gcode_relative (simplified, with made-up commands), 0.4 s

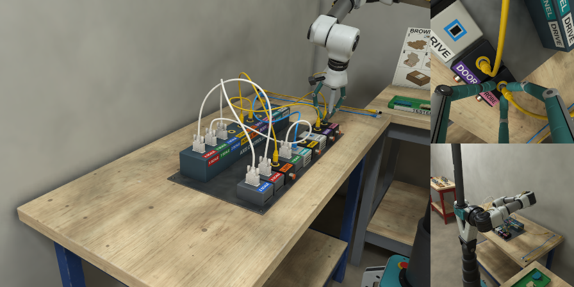R 430 10 74, 18 -30 -94, 38 -86 34, 19, tips 0 -19 200, 11 8 202, -11 10 202. Base. Camera 40 1240 532, 51 -75 -41, -82 -57 0

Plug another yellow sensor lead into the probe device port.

G91 G1 X0.0 Y0.0 Z0.0 A0.0 B0.0 C0.0 S23.7
M100 (thumb) 0.0 -2.8 -0.1
M100 (index) 11.0 3.1 2.7
M100 (middle) -10.3 4.3 2.6
